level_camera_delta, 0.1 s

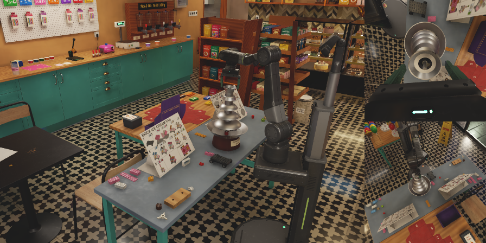R 330 633 2017, 0 100 0, -93 0 37, 104. Base. Camera 1093, 0 41 91, 100 0 0

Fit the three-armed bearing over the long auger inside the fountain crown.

R495469492500500500460
